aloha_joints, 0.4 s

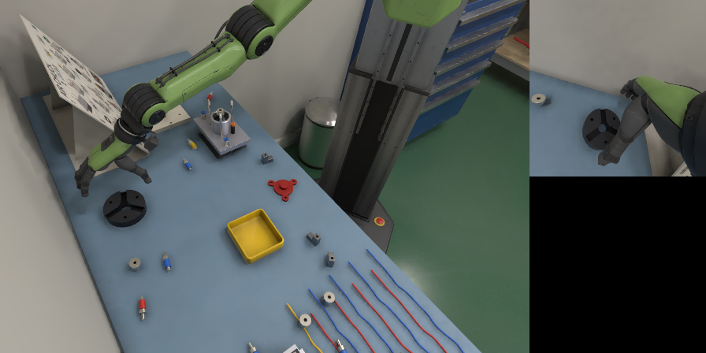R joints 48 24 32 -48 35, 671 -469 96, 7 6 -100, 68 -73 0, 96, tips 15 -22 118, 21 115 118, 4 116 120, -12 116 116. Torso joints 849. Base. Camera 1006 31 758, -60 -24 -76, -43 90 6
[0.834, 0.421, 0.550, -0.832, 0.616, 1.00, 0.015, -0.022, 0.118, 0.021, 0.115, 0.118, 0.004, 0.116, 0.120, -0.012, 0.116, 0.116, 0.849, 0.000, 0.000, 0.000]

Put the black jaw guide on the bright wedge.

[0.831, 0.421, 0.560, -0.840, 0.618, 1.00, 0.015, -0.022, 0.118, 0.021, 0.116, 0.119, 0.004, 0.115, 0.120, -0.012, 0.116, 0.116, 0.812, 0.000, 0.000, 0.000]
